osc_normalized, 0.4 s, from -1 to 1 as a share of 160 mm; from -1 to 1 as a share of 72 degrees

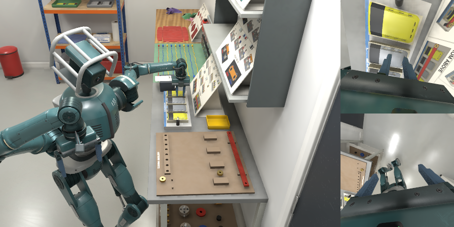R 348 -305 402, 0 0 -100, -30 -95 0, 110. L 53 695 87, -1 1 -100, 79 61 0, 31. Base. Camera 998 -727 1094, -48 67 -56, 81 59 1

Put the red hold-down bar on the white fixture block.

[0.000, 0.000, 0.000, 0.000, 0.000, 0.000, -1.00, 0.473, -0.390, -0.009, 0.001, -0.001, 0.008, 0.35, 0.000, 0.000, 0.000]
